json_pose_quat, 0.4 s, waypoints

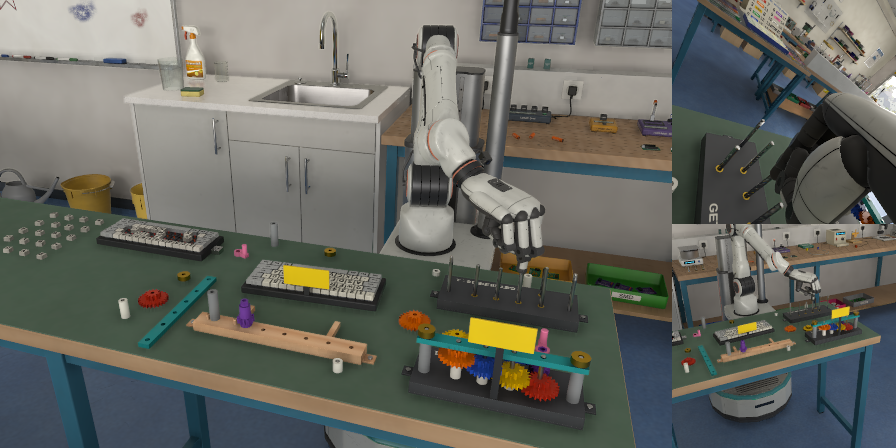R 483 261 959, 17 23 -96, 46 84 28, 0, tips 30 62 114, 25 64 176, 9 62 106, -14 57 94, -31 55 85. Base. Camera 1560 249 1513, -86 -30 -41, -32 95 0
{"arm": {"position": [0.483, 0.261, 0.959], "rotation": [0.052, 0.250, 0.958, 0.134], "gripper": 0.000, "thumb": [0.030, 0.062, 0.114], "index": [0.025, 0.064, 0.176], "middle": [0.009, 0.062, 0.106], "ring": [-0.014, 0.057, 0.094], "little": [-0.031, 0.055, 0.085]}, "base": [0.000, 0.000, 0.000]}

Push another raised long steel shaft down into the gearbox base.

{"arm": {"position": [0.481, 0.261, 0.954], "rotation": [0.050, 0.248, 0.959, 0.127], "thumb": [0.030, 0.063, 0.114], "index": [0.024, 0.071, 0.178]}}
